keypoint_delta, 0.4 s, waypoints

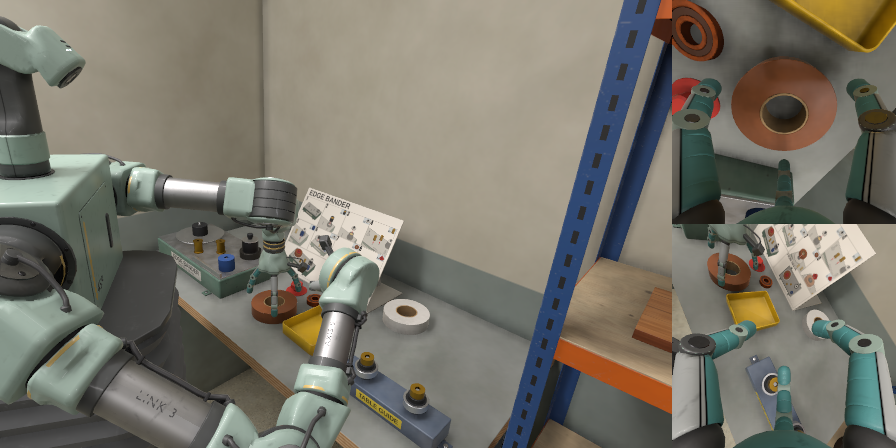R 42 444 756, 2 57 82, 100 0 -3, 72, tips 0 -44 147, 38 22 147, -38 22 147. L -147 634 1026, 0 100 0, 14 0 -99, 142, tips 0 82 146, 71 -41 146, -71 -41 147. Base. Camera 1486, 2 36 93, 100 -5 0

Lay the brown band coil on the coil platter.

R500500500505500500496500500t500500499i500500500m500500500 L500525500t500501500i500500500m500500500 B500500500
